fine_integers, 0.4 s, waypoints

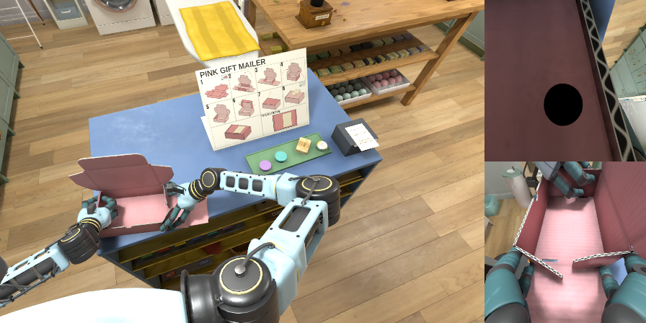R 424 -86 828, 7 76 -65, 100 -8 1, 112, tips 19 -67 130, 19 84 120, -19 62 132, -19 -59 133. L 493 107 837, 81 -4 -59, 14 98 13, 4, tips 19 14 130, 19 -6 128, -19 -1 124, -19 19 132. Base. Camera 26 -212 1627, 53 -17 -83, -27 -96 2
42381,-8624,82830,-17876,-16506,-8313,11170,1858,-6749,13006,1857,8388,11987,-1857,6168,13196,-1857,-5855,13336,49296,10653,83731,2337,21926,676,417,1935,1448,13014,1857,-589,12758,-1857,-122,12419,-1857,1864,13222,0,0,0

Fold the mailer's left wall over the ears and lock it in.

42165,-8665,82319,-17829,-16611,-8168,11170,1857,-6345,13215,1857,7755,12380,-1857,5832,13379,-1857,-5903,13283,49496,10725,82548,2334,21845,690,0,1873,1131,13094,1857,-224,12645,-1857,960,11709,-1857,1578,13078,2,-4,-1
